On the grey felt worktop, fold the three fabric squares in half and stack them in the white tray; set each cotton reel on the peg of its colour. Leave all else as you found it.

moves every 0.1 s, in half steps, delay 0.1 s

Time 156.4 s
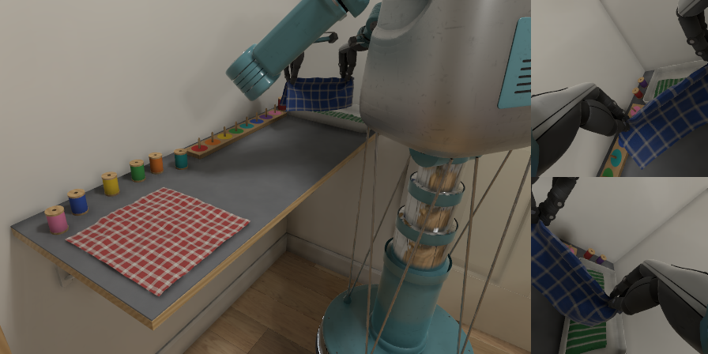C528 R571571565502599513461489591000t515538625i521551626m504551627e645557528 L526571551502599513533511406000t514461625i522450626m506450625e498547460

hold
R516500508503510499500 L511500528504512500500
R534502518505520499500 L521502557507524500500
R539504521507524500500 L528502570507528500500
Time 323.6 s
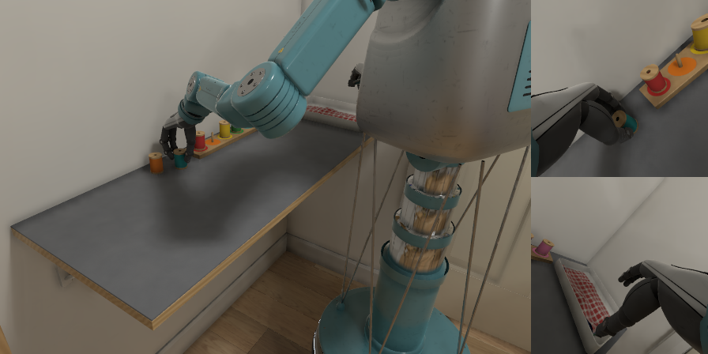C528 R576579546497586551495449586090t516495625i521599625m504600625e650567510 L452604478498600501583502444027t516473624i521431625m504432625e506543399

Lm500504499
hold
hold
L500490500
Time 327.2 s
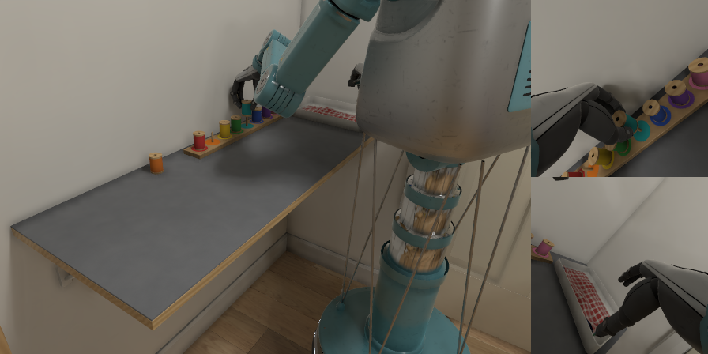C528 R576579546497586551495449586090t516495625i521599625m504600625e650567510 L492592547497600501583503444026t516473624i521431625m504433625e513556460

L500512500
L500516500
L500516500e497500498
L500516500e497498498
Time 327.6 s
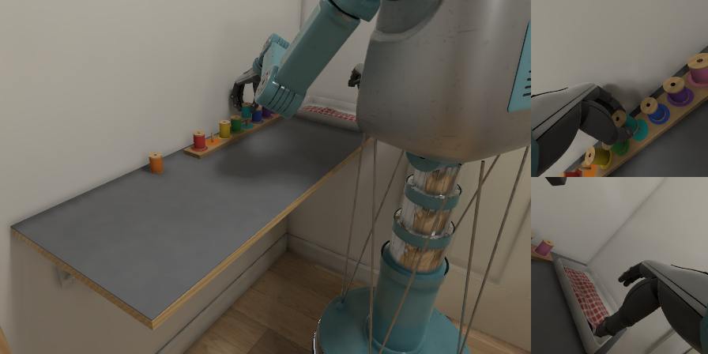C528 R576579546497586551495449586090t516495625i521599625m504600625e650567510 L492594547497600500583503444026t516473624i521431625m504433625e513556460

L500518500
L501520498
L500520500
L500516500
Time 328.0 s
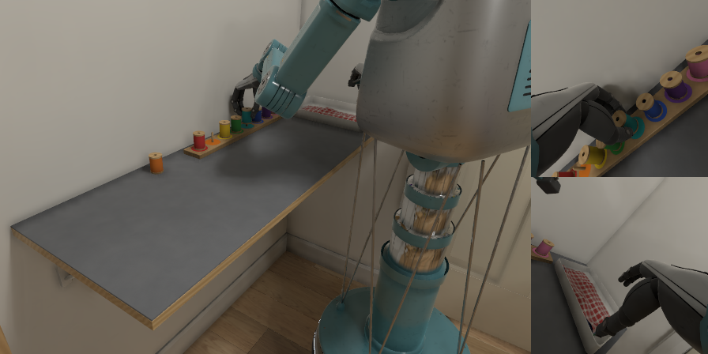C528 R576579546497586551495449586090t516495625i521599625m504600625e650567510 L492598547497600500583503444026t516473624i521431625m504433625e513556460

L500514500
L500510500
hold
hold
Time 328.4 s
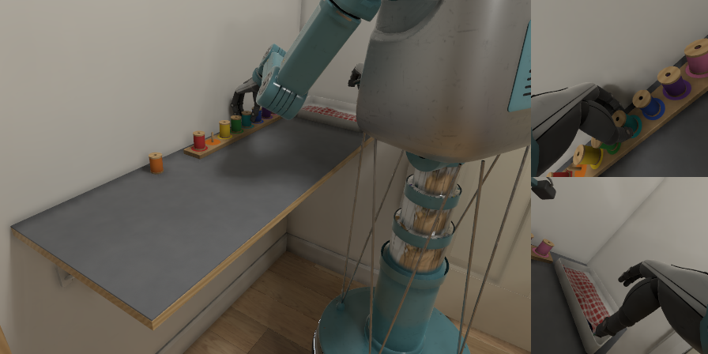C528 R576579546497586551495449586090t516495625i521599625m504600625e650567510 L492601547497600500583503444026t516473624i521431625m504433625e514557459

Lt500495499i499503500m501502499
Lt500498500i500501500m500501500
Lt500501500i500499500m500499500
Lt500501500i500499500m500499500
Lt500502500i500498500m500498500
Lt500502500i500497500m500497500
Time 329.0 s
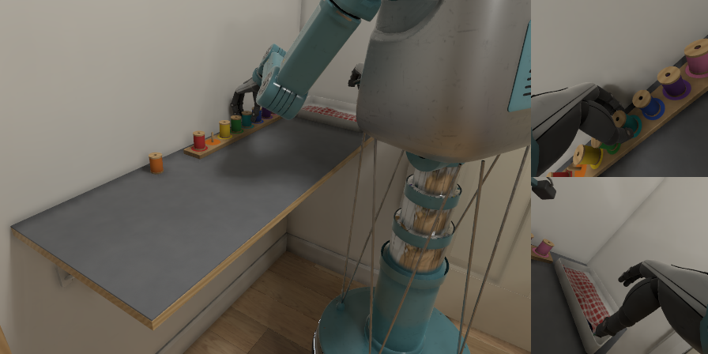C528 R576579546497586551495449586090t516495625i521599625m504600625e650567510 L492601547497600500583503444030t515475625i521430625m504431625e514557459

Lt500507500i500494500m500494500
Lm500494500
Li500497500
Li499500500
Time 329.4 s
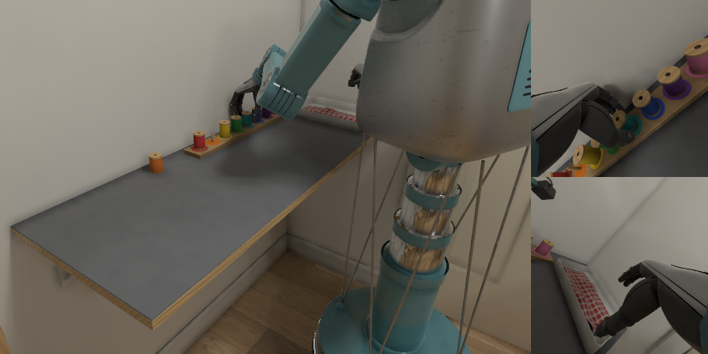C528 R576579546497586551495449586090t516495625i521599625m504600625e650567510 L492601547497600500583503444042t515481625i521424625m504425626e514557459

Li500501500
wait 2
L500490500
L500478500
L498464499
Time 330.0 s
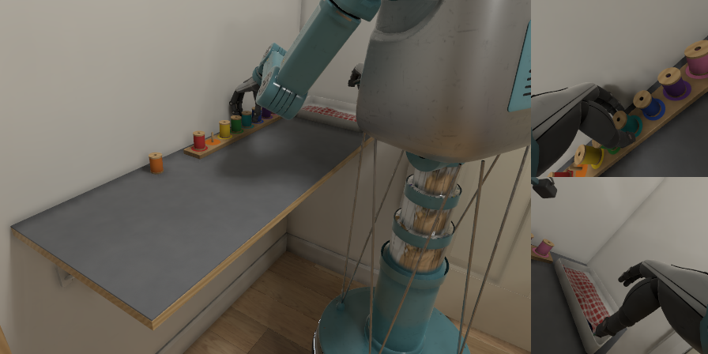C528 R576579546497586551495449586090t516495625i521599625m504600625e650567510 L492599547497600500583503444042t515482625i521425625m504424626e514557459

L497452495
L488444480
L478444460500496500500
L468458441501486498500
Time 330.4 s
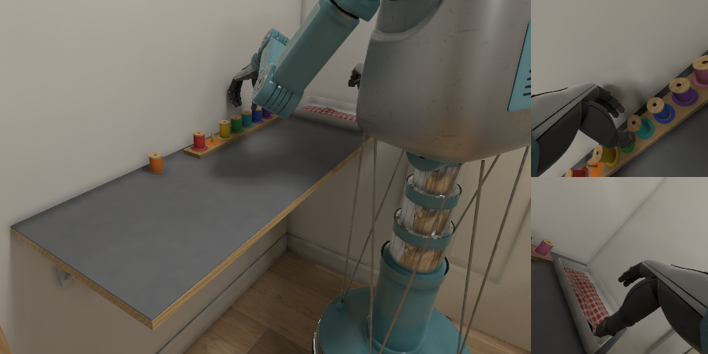C528 R576579546497586551495449586090t516495625i521599625m504600625e650567510 L490589544497600501583503444042t515482625i521425625m504424626e511556458

L458474428503476500500
L453486421503468500500e482502445
L453494421504466498500
L451498423504466498500
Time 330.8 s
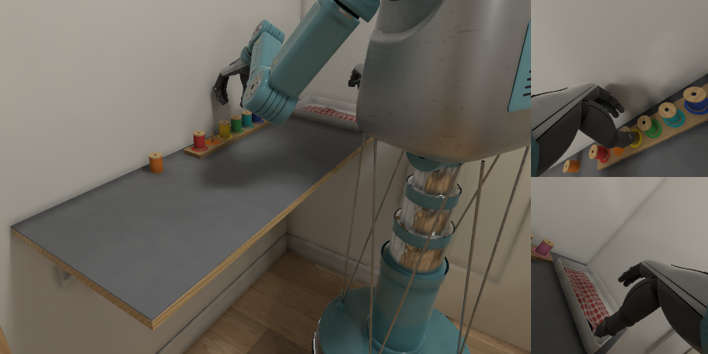C528 R576579546497586551495449586090t516495625i521599625m504600625e650567510 L481584528497600503592504461042t515482625i521425625m504424626e507556448

L450500422503466500500
L447500422503466500500
L444502422503468500500
L444504422503470500500e493492451
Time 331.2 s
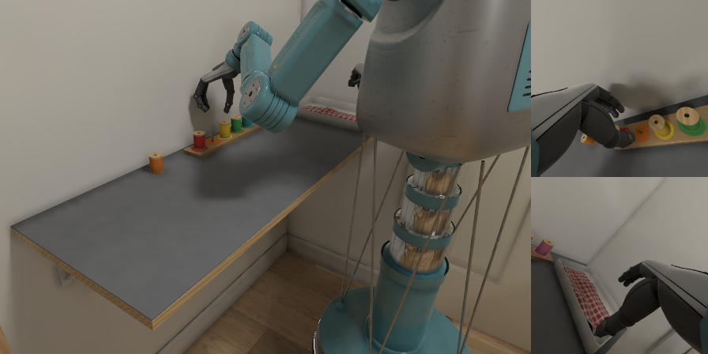C528 R576579546497586551495449586090t516495625i521599625m504600625e650567510 L468584509497600506599504488042t515482625i521425625m504424626e506556434

L446506424503470500500e495490452
L444506425503470500500e496490456
L443508424503472500500
L442510426501476498500
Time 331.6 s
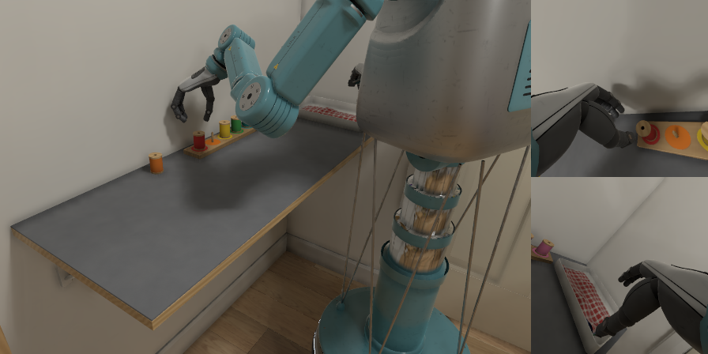C528 R576579546497586551495449586090t516495625i521599625m504600625e650567510 L458585495496600507600503508042t515482625i521425625m504424626e505554426

L442510428501480498500
L445512434502486501500
L451514443502492501500
L457516451500496500500
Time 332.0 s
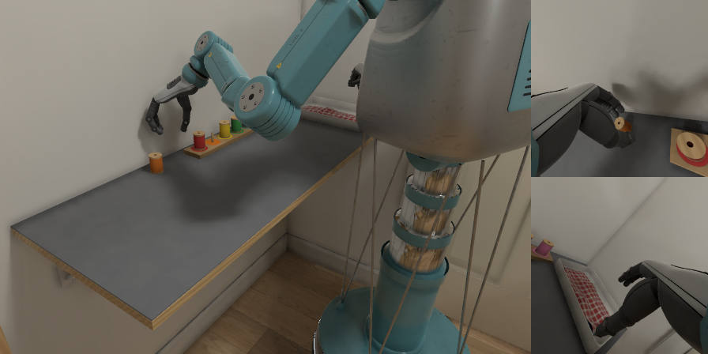C528 R576579546497586551495449586090t516495625i521599625m504600625e650567510 L444588478496600509598502521042t515482625i521425625m504424626e506552416

L464518461
L474522472
L482524484
L492520491
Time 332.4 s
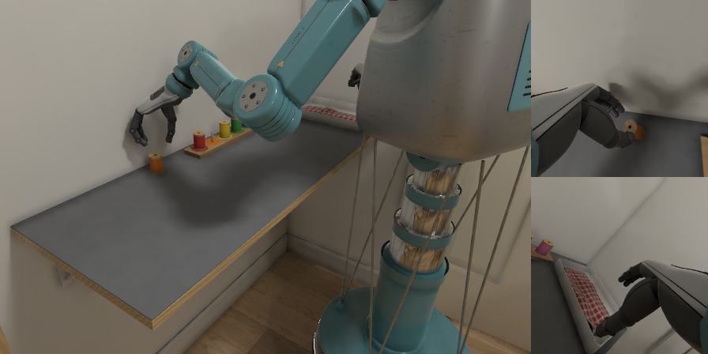C528 R576579546497586551495449586090t516495625i521599625m504600625e650567510 L439591472496600508598502522042t515482625i521425625m504424626e506551413

L497516498
hold
hold
L500500500
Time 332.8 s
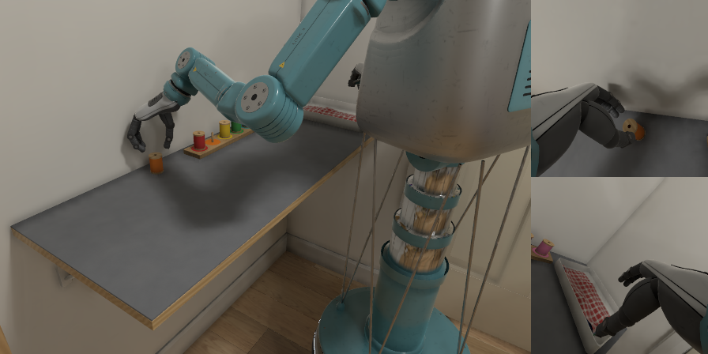C528 R576579546497586551495449586090t516495625i521599625m504600625e650567510 L438594471496600508598502522042t515482625i521425625m504424626e506551413

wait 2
L500504500e497496498
L500508500e497498498
L498516499e502502501
L501524498e506506502
L500528500e508506503
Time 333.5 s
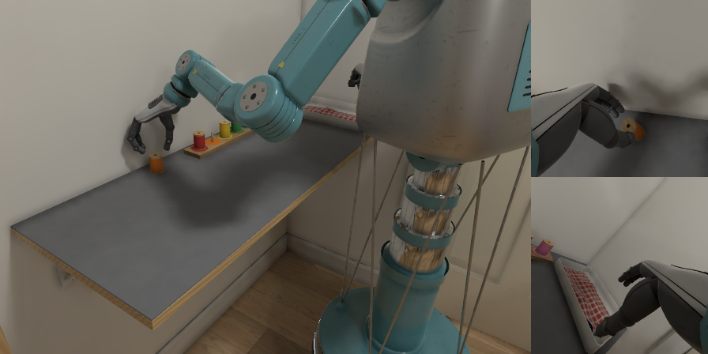C528 R576579546497586551495449586090t516495625i521599625m504600625e650567510 L438596471496600508598502522042t515482625i521425625m504424626e506551412

L500532500e506506505
L500530500
L500526500
L500514500
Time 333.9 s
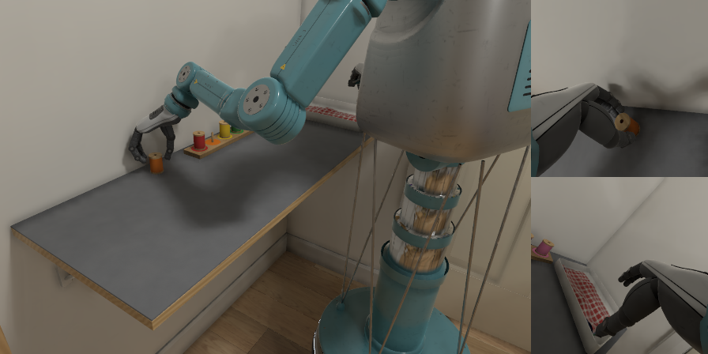C528 R576579546497586551495449586090t516495625i521599625m504600625e650567510 L438603471496600508598502522042t515482625i521425625m504424626e508553414

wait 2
L500500500
Lt500496500i500503500m500503500
Lt500494500i500505500m500506500
hold
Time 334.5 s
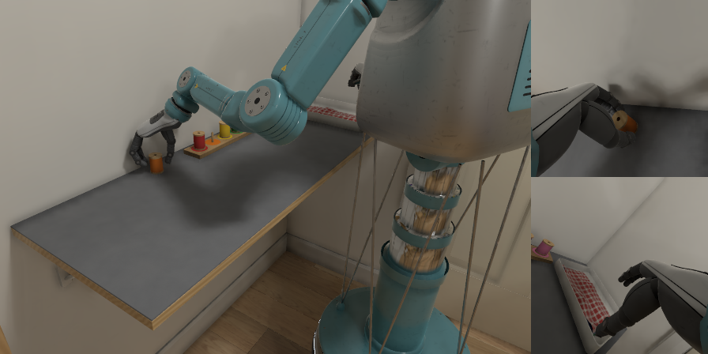C528 R576579546497586551495449586090t516495625i521599625m504600625e650567510 L438604471496600508598502522039t515480625i521426625m504426626e508553414

Lt500495500i500505500m500506500
Lt500495500i500505500m500506500
Lt500495500i500505500m500506500
Lt500500499i500499500m500506500
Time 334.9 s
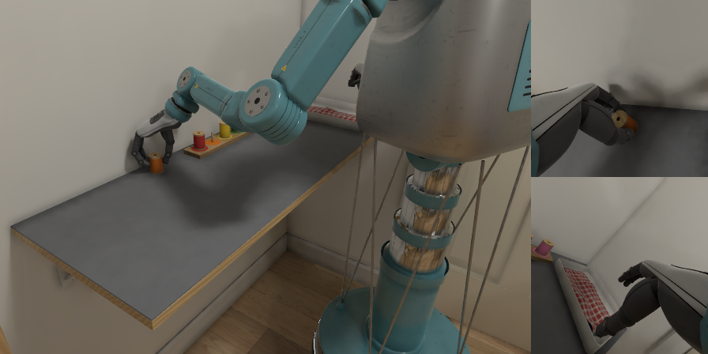C528 R576579546497586551495449586090t516495625i521599625m504600625e650567510 L438604471496600508598502522029t516475625i521431625m504432626e508553414

Lt500495498i500502499m500501499
Lt500491498i500504499m500501499
Lt500491498
Lt500494499i500503499
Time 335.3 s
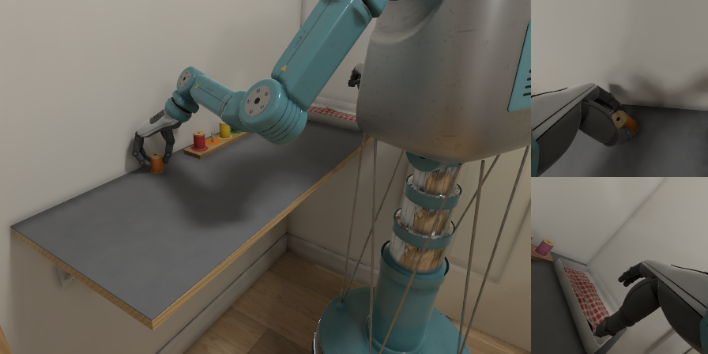C528 R576579546497586551495449586090t516495625i521599625m504600625e650567510 L438604471496600508598502522027t516474624i522432625m504433626e508553414

Li499504499
Lt500494499m500503499
hold
hold
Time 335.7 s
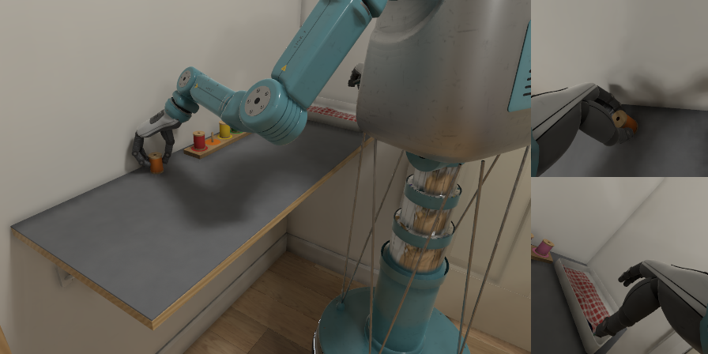C528 R576579546497586551495449586090t516495625i521599625m504600625e650567510 L438604471496600508598502522027t515474624i521432625m504433626e508553414

L500490500
L500480500t500493499
L500466500
L502454501
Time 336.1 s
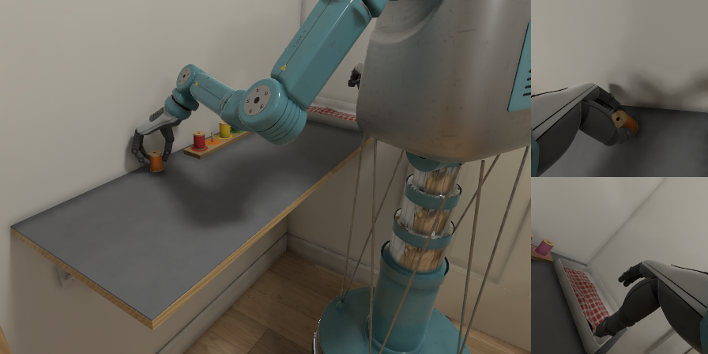C528 R576579546497586551495449586090t516495625i521599625m504600625e650567510 L438602471496600508598502522027t515474624i521432625m504433626e508552413

L505440504i500505499
L509430507
L524432524500502500500t500492498
L539444541500506500500e486494514
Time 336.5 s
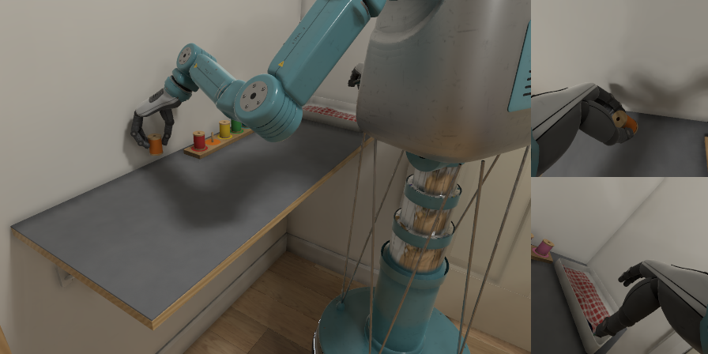C528 R576579546497586551495449586090t516495625i521599625m504600625e650567510 L439590472496600508598502522027t515474625i521432625m504433626e506550412

L550464555499514502500e489500517
L556480565499522502500e494504521
L555494569500528500500
L554502571500528500500
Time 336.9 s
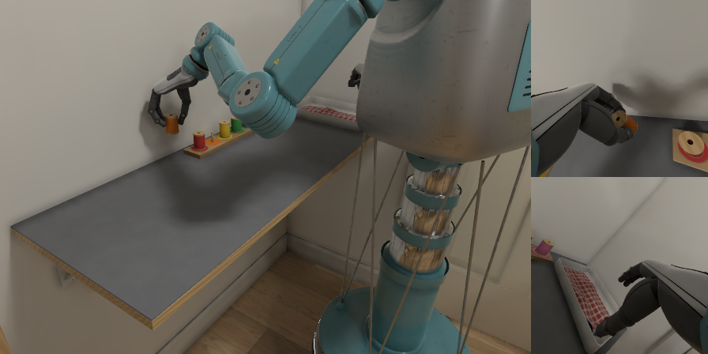C528 R576579546497586551495449586090t516495625i521599625m504600625e650567510 L449581483495600508599504512026t515474624i521432625m504433626e503550416

L552506572500528500500
L551510571500528500500
L545512566502526501500
L538516561502520501500
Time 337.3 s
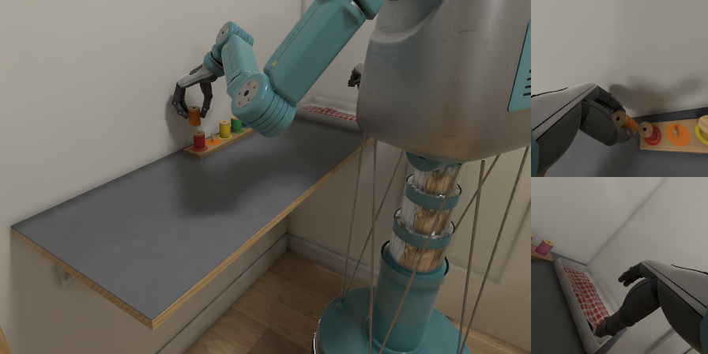C528 R576579546497586551495449586090t516495625i521599625m504600625e650567510 L460582499497600508599504491026t515474624i521432625m504433626e504553423

L530518552500514500500
L522522543500508500500
L515524530500504500500
L509526517
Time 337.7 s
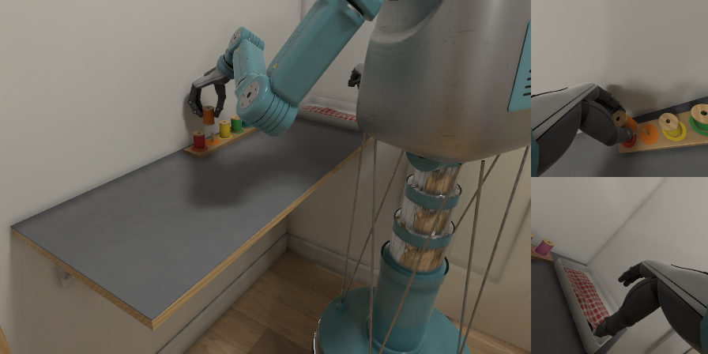C528 R576579546497586551495449586090t516495625i521599625m504600625e650567510 L468587511497600509598505479026t515474624i521432625m504433626e506556431

L504522508
L500516503
hold
hold
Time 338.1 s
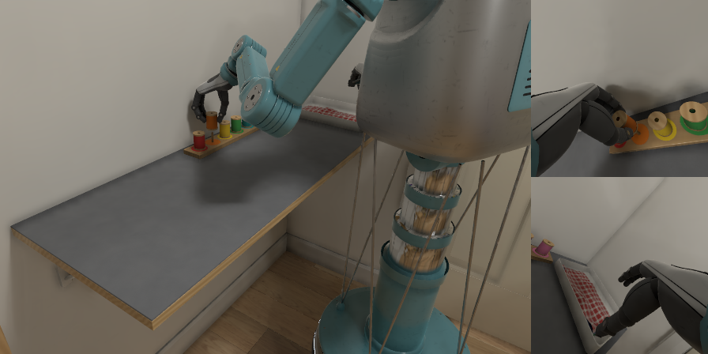C528 R576579546497586551495449586090t516495625i521599625m504600625e650567510 L468591513497600509598505479026t515474624i521432625m504433626e508557432

hold
L498502499
L498504499499500502500
L498504499
L500506500e495498496
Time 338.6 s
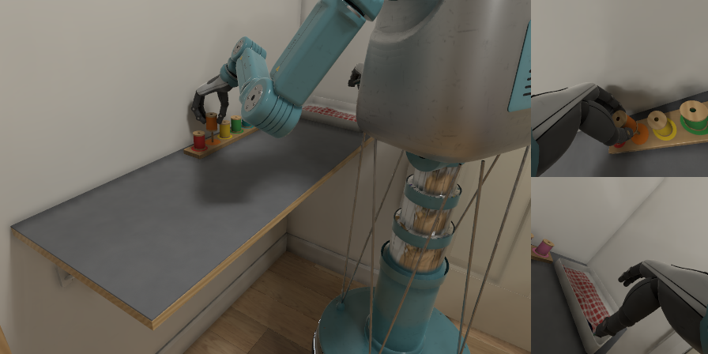C528 R576579546497586551495449586090t516495625i521599625m504600625e650567510 L468592513497600508598505479026t515474624i521432625m504433626e508557432

L500514500
L500522500
L500522500
L500518500
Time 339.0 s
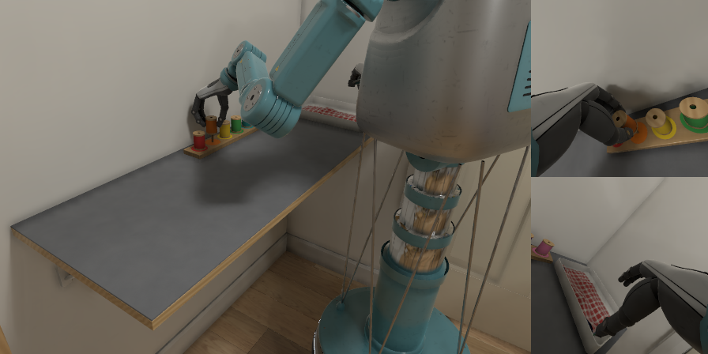C528 R576579546497586551495449586090t516495625i521599625m504600625e650567510 L468594513497600508598505479026t515474624i521432625m504433626e508557431

L500518500m501504498
L500520500
L498520499
L498518499
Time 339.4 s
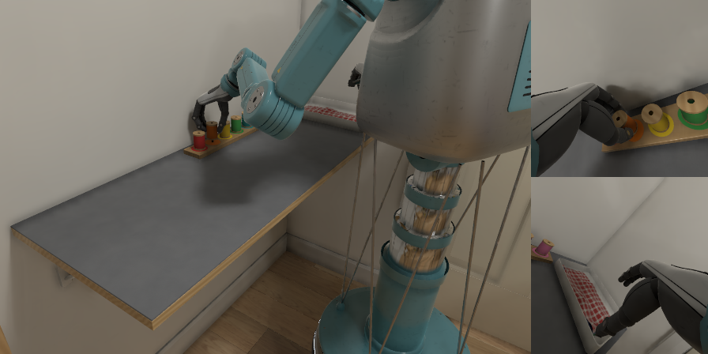C528 R576579546497586551495449586090t516495625i521599625m504600625e650567510 L468599513497600508598505479026t515474624i521432625m504434625e509558431

L500512500
L500510500
hold
hold
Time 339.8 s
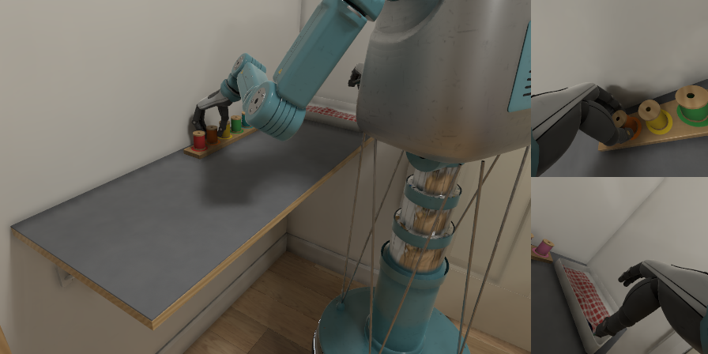C528 R576579546497586551495449586090t516495625i521599625m504600625e650567510 L468601513496600508598505479026t515474624i521432625m504434625e510558431

Lt500494499i500503499m500502499
Lt500498500i500501500m500501500
Lt500501500i500499500m500499500
Lt500501500i500499500m500499500
Lt500502500i500498500m500498500
Lt500502500i500497500m500497500
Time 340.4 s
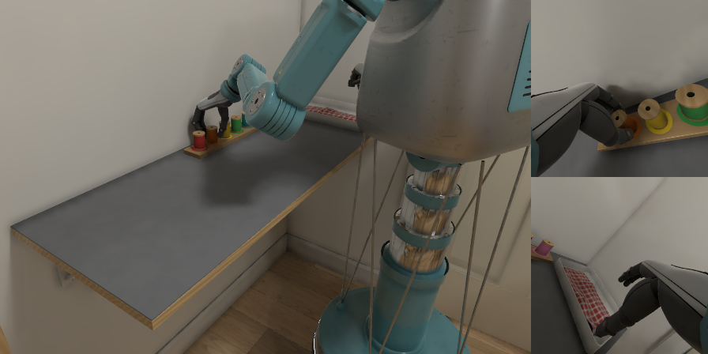C528 R576579546497586551495449586090t516495625i521599625m504600625e650567510 L468602513497600508598505479029t515476625i521431625m504433625e510558431

Lt500506500i500494500m500493500
Lt500505500
Lm500495500
hold
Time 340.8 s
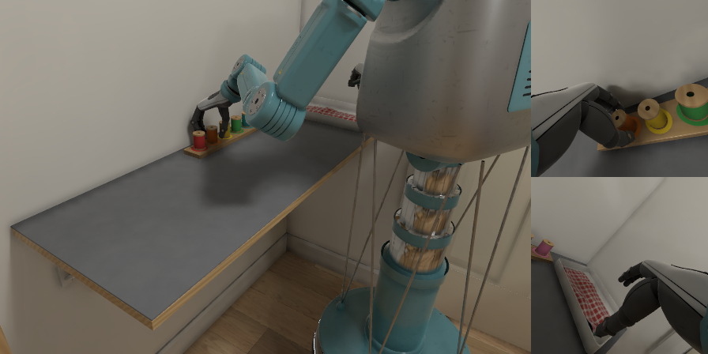C528 R576579546497586551495449586090t516495625i521599625m504600625e650567510 L468602513497600508598505479040t515481625i521425625m504426625e510558431

hold
hold
L500488500
L500476500
L501460498
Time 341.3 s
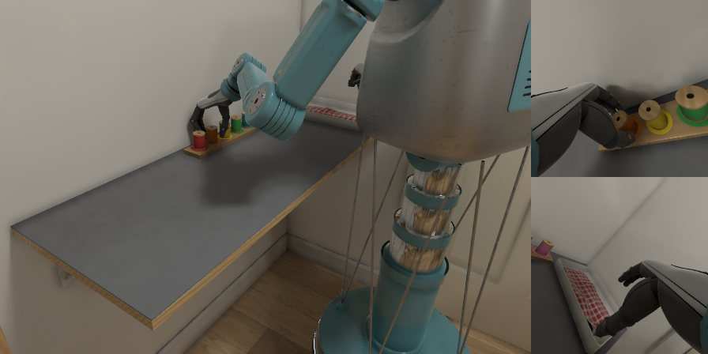C528 R576579546497586551495449586090t516495625i521599625m504600625e650567510 L468599513496600508598505479042t515482625i521425625m504425625e509558431

L505448494500500503500
L512440479499504507500
L520438462498506512500e486484456
L523450442499508514500
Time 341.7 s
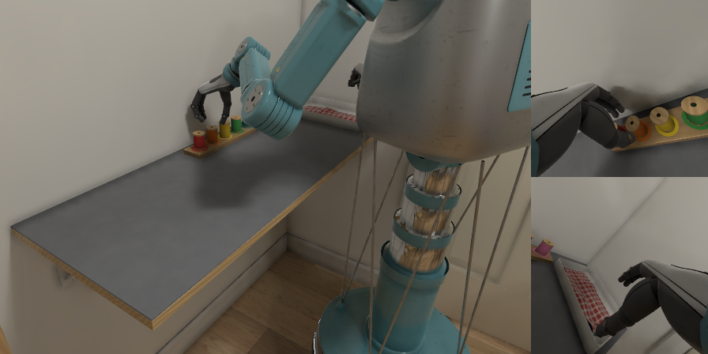C528 R576579546497586551495449586090t516495625i521599625m504600625e650567510 L470587508491599509597510477042t515482625i521425625m504425625e507556426

L519468434499506514500
L512484456499504507500
L504496485499502502500
hold
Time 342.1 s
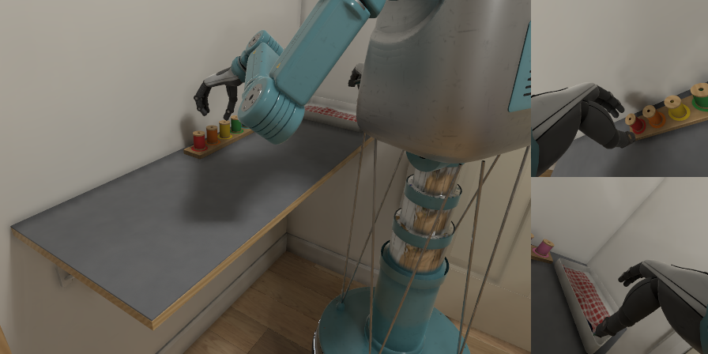C528 R576579545497586551495449586090t516495625i521599625m504600625e650567510 L473582499485598509595517473042t515482625i521425625m504425625e507553416

hold
L503496464500500503500t500502500i500498500m500498500
L504494427499502507500t500508500i500492500m500492500
L503494413498504509500t500513500i500487500m500487500e506452403
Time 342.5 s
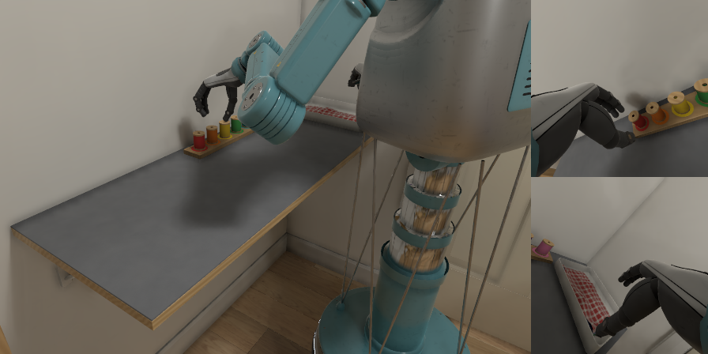C528 R576579546497586551495449586090t516495625i521599625m504600625e650567510 L473582494484598508595518473044t515482625i521424625m504424625e507552413

L497496413499504507500t500517500i500483500m500483500
L492498417501504506500t500519500i500485500m500482500
L488500419499502504500t500515500i500487500m500486500
L485500422498502506500
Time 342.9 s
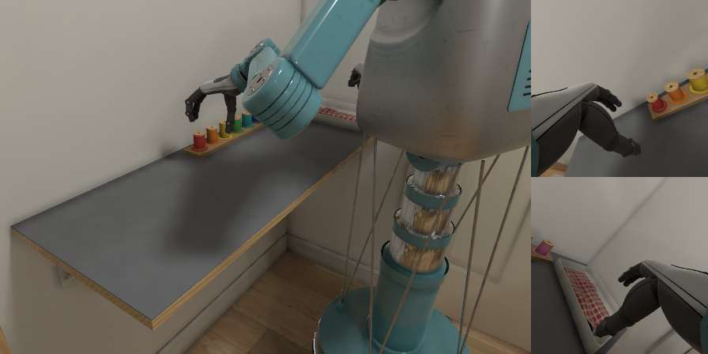C528 R576579546497586551495449586090t516495625i521599625m504600625e650567510 L472581473479597509592523470087t515505625i522403625m504402625e512537388

L485502429
L488502442499502504500e529458454
L488502454
L491500467
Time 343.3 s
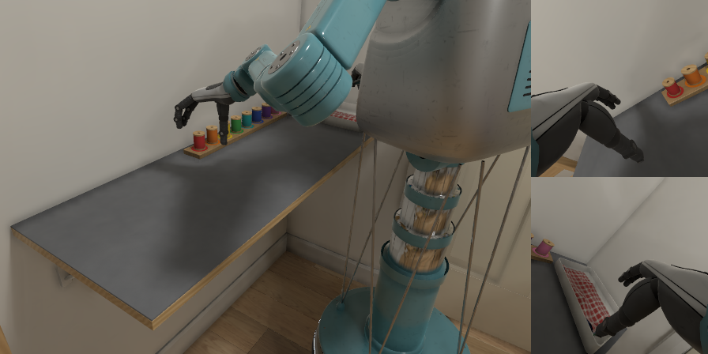C528 R576579546497586551495449586090t516495625i521599625m504600625e650567510 L469581460476597509591526468094t515508624i522399625m504399625e518528377

L495500478
L497500490499500502500
hold
hold
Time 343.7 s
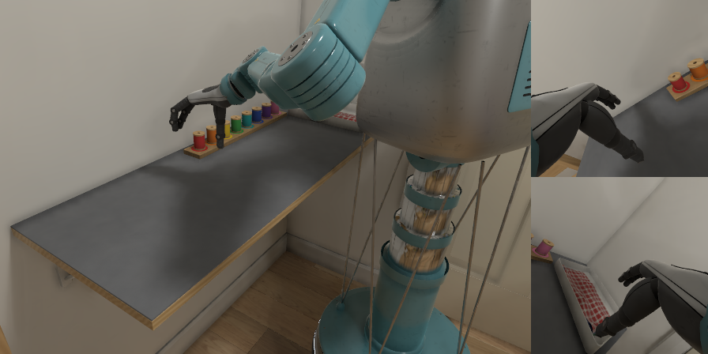C528 R576579546497586551495449586090t516495625i521599625m504600625e650567510 L468581457475597509591526468094t515508624i522399625m504399625e520526375

hold
hold
hold
hold
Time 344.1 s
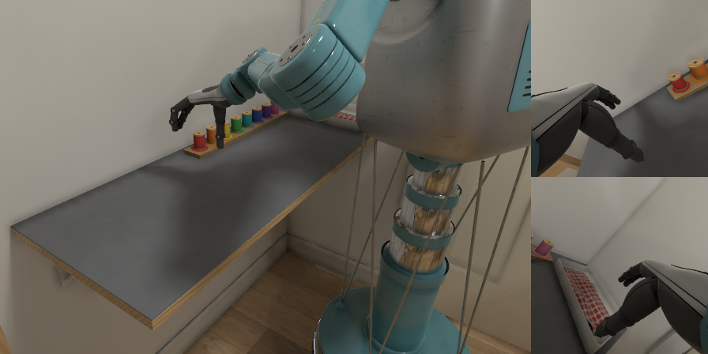C528 R576579546497586551495449586090t516495625i521599625m504600625e650567510 L468581457475597508591526468094t515508624i522399625m504399625e520527375

hold
hold
hold
hold
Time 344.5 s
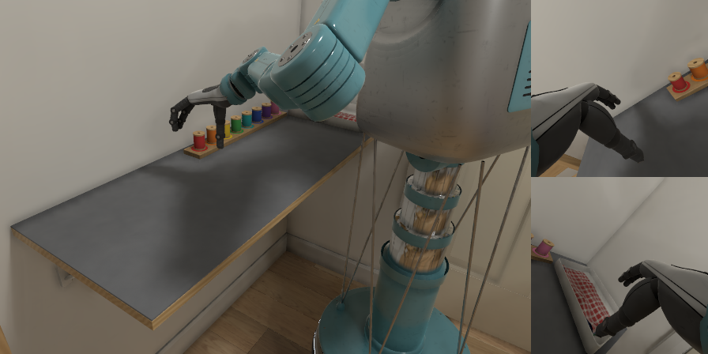C528 R576579546497586551495449586090t516495625i521599625m504600625e650567510 L468581457475597508591526468094t515508624i522399625m504399625e520527375

done
